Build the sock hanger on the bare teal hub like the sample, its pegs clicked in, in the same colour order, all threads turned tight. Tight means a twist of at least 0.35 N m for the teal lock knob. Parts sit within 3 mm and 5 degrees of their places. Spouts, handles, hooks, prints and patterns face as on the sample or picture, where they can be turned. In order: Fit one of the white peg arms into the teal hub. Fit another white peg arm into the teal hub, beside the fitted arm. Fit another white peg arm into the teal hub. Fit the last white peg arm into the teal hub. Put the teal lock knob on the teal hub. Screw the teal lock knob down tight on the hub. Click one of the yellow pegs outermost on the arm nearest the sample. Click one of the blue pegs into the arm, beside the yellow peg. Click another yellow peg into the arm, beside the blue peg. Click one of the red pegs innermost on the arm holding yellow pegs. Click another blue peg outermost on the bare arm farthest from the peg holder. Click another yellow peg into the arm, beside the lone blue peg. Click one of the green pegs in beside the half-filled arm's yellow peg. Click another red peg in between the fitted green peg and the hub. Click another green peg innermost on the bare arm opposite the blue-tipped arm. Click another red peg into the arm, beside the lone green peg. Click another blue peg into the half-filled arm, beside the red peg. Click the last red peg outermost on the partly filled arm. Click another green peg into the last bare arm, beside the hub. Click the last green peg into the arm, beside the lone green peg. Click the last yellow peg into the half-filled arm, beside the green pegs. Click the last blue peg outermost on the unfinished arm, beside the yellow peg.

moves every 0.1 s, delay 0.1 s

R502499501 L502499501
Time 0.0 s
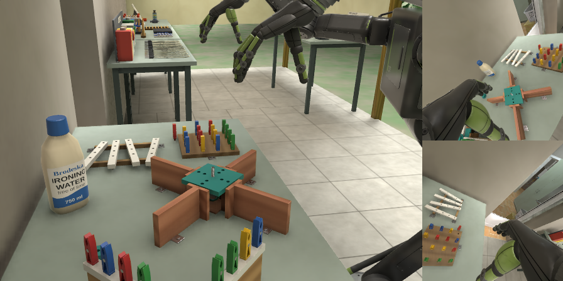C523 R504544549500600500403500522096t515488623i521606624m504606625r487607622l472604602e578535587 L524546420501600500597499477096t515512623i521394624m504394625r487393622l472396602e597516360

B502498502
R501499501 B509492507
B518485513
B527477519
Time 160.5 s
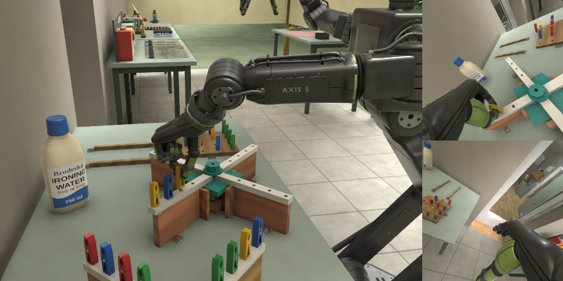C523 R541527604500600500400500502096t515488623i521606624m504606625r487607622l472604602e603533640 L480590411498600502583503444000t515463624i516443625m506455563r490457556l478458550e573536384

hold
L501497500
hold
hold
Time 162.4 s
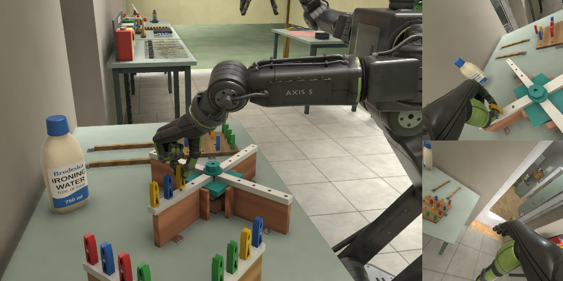C523 R541527605500600500400500502096t515488623i521606624m504606625r487607622l472604602e603533640 L480591411495600503582506444000t515463624i516443625m506455563r490457556l478458550e574537384

hold
L502503499
L502501499
L501498499
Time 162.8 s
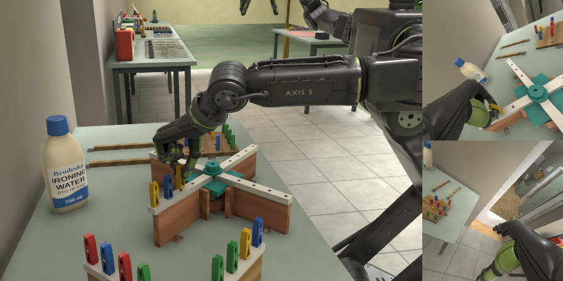C523 R541527604500600500400500502096t515488623i521606624m504606625r487607622l472604602e603533640 L480591411495600503582506444000t515463624i516443625m506455563r490457556l478458550e574537384

L501495500
L501494500
L502495500
hold
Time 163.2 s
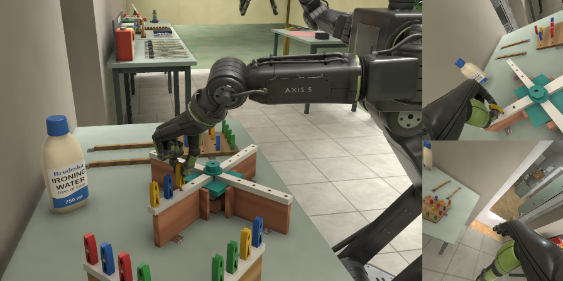C523 R541527604500600500400500502096t515488623i521606624m504606625r487607622l472604602e603533640 L480589411496600503582505444000t515463624i516443625m506455563r490457556l478458550e575536384

hold
hold
L501500500
L501501499501501501500
L500502499
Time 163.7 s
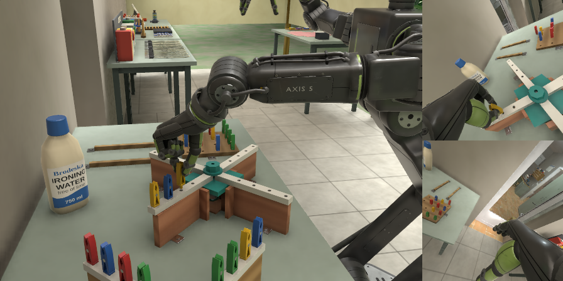C523 R541527604500600500400500502096t515488623i521606624m504606625r487607622l472604602e603533640 L480589411496600503582506443000t515463624i516443625m506455563r490457556l478458550e575536383

L500503499
L500504500
L501505500t503483494i503518492
hold
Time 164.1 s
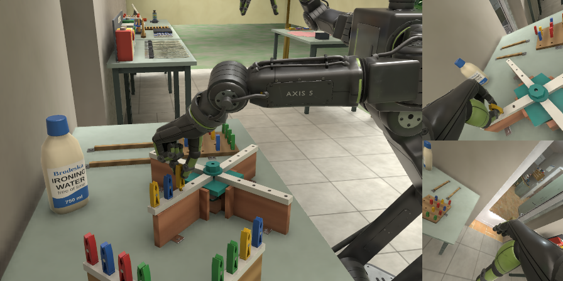C523 R541527604500600500400500502096t515488623i521606624m504606625r487607622l472604602e603533640 L480591411495600504582507443000t515463624i516443625m506455563r490457556l478458550e575537384

hold
L501504499
hold
hold
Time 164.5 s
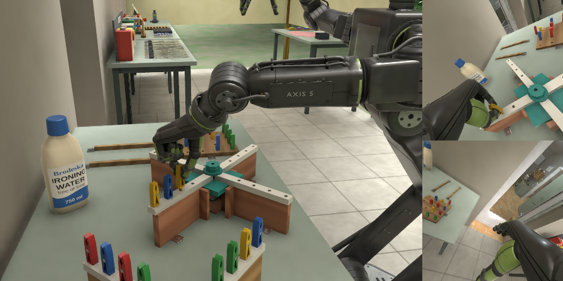C523 R541527605500600500400500502096t515488623i521606624m504606625r487607622l472604602e603533640 L480591411495600504582507443000t515463624i516443625m506455563r490457556l478458550e575537384

L501501500
L501498500
L501496500
L501494500
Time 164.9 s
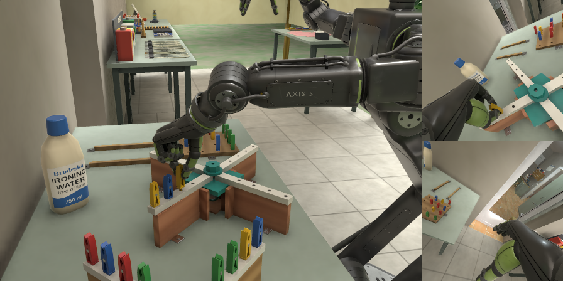C523 R541527604500600500400500502096t515488623i521606624m504606625r487607622l472604602e603533640 L480590411495600504582506443000t515463624i516444625m506455563r490457556l478458550e575537384

L502494500
L502496500
hold
hold
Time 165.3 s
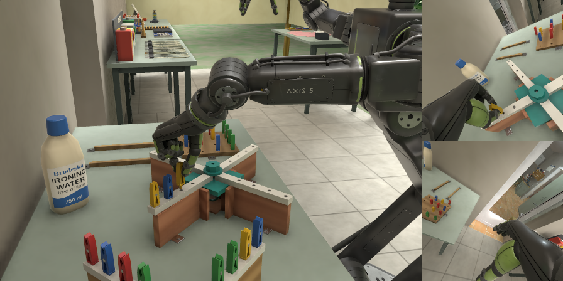C523 R541527604500600500400500502096t515488623i521606624m504606625r487607622l472604602e603533640 L480589411495600504582506443000t515464624i516444625m506455563r490457556l478458550e575537383

L502499500499501499500
L503499501
L502499501
L500501500500501500500e497496502
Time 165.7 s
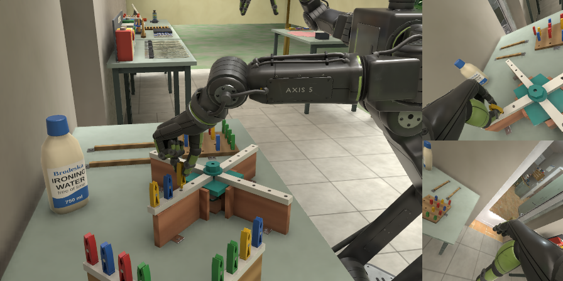C523 R541527604500600500400500502096t515488623i521606624m504606625r487607622l472604602e603533640 L480589411496600503581505442000t515464624i516444625m506455563r490457556l478458550e575536384

L499503499e497498502
L498503499500500500500
L500505500
L502505500
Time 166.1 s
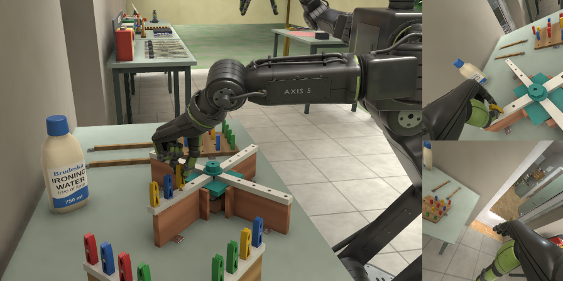C523 R541527604500600500400500502096t515488623i521606624m504606625r487607622l472604602e603533640 L479590411496600503581505442000t515464624i516444625m506455563r490457556l478458550e574536384

L502505500
hold
hold
hold
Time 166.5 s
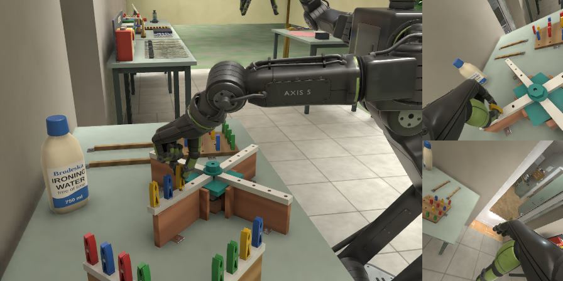C523 R541527605500600500400500502096t515488623i521606624m504606625r487607622l472604602e603533640 L480591411496600503581505442000t515464624i516444625m506455563r490457556l478458550e574536384

L502501499
L502498499
L501496499
L501494500
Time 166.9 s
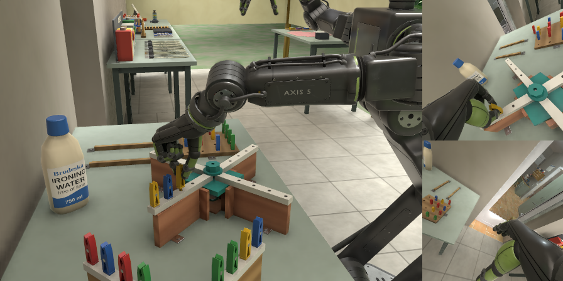C523 R541527604500600500400500502096t515488623i521606624m504606625r487607622l472604602e603533640 L480590411496600503581505442000t515464624i516444625m506455563r490457556l478458550e574536384

hold
hold
L502498500
L501498500
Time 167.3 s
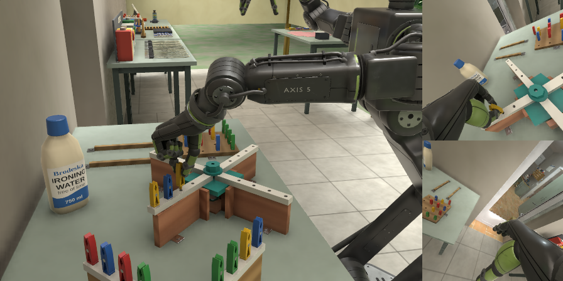C523 R541527604500600500400500502096t515488623i521606624m504606625r487607622l472604602e603533640 L480589411496600503581505442000t515464624i516444625m506455563r490457556l478458550e574536384

hold
L501499500
L502500500
L501502500
L500503500
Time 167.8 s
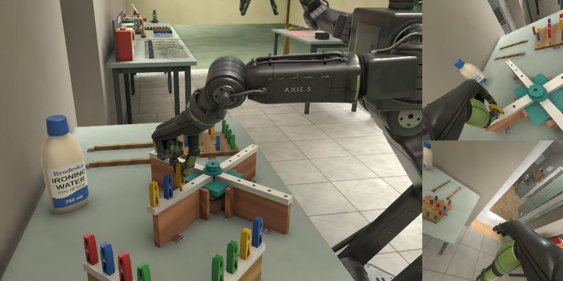C523 R541527604500600500400500502096t515488623i521606624m504606625r487607622l472604602e603533640 L480590411496600503581505442000t515464624i516444625m506455563r490457556l478458550e574536384

L500504500
L501505500
L502505500499499500500
hold
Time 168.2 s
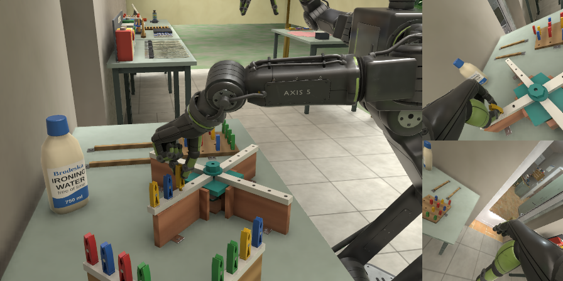C523 R541527604500600500400500502096t515488623i521606624m504606625r487607622l472604602e603533640 L480591411496600503581505442000t515464624i516444625m506455563r490457556l478458550e574537384

hold
L501503499
hold
L501500499
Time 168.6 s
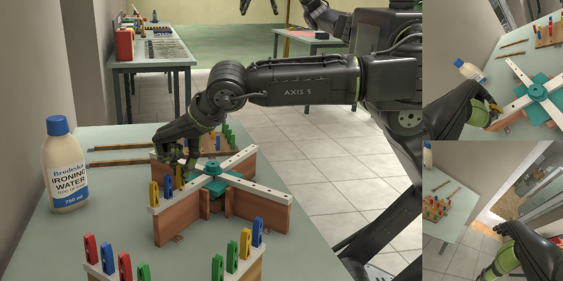C523 R541527605500600500400500502096t515488623i521606624m504606625r487607622l472604602e603533640 L480591411496600503582505443000t515464624i516444625m506455563r490457556l478458550e574536384

L501498499
L501495500
L501493500
hold
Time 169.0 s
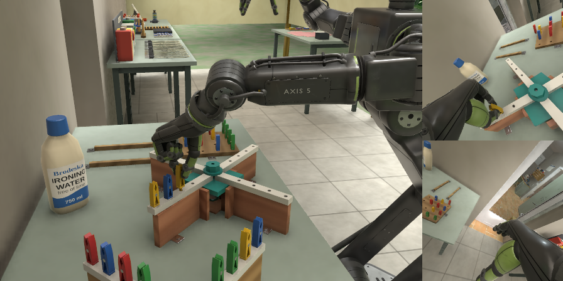C523 R541527604500600500400500502096t515488623i521606624m504606625r487607622l472604602e603533640 L480590411496600502582505442000t515464624i516444625m506455563r490457556l478458550e574536384

L502497500
hold
hold
L501500499500501500500
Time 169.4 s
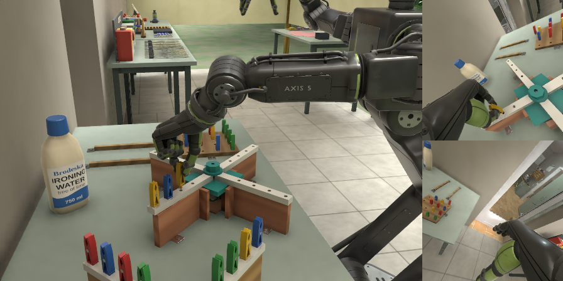C523 R541527604500600500400500502096t515488623i521606624m504606625r487607622l472604602e603533640 L480589411496600502582505442000t515464624i516444625m506455563r490457556l478458550e574536384

hold
L501502500
L500504500
L500505500
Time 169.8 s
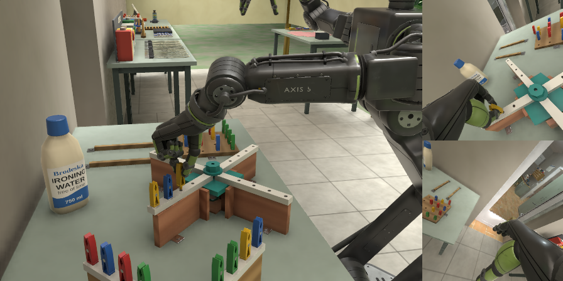C523 R541527604500600500400500502096t515488623i521606624m504606625r487607622l472604602e603533640 L480590411496600502581505442000t515464624i516444625m506455563r490457556l478458550e574536384

L501505500
hold
hold
hold
